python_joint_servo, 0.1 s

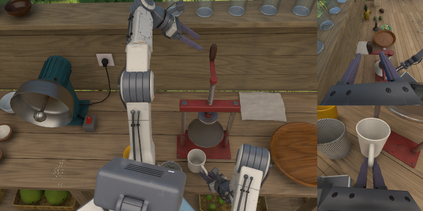R joints -33 68 119 135 55 -7, 575 172 56, 11 76 -64, 99 -15 0, 12. L joints 50 19 67 50 89 96, 708 407 613, 63 -44 -64, -57 -82 0, 54. Torso joints 875. Camera 116 -162 1292, 35 50 -79, 78 -62 -5
right.servo_j([-0.574, 1.184, 2.078, 2.362, 0.955, -0.117])
right.gripper.move(0.012)
left.servo_j([0.875, 0.330, 1.177, 0.871, 1.547, 1.680])
left.gripper.move(0.054)
torso.move(0.875)

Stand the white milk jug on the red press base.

right.servo_j([-0.566, 1.189, 2.070, 2.348, 0.958, -0.107])
right.gripper.move(0.000)
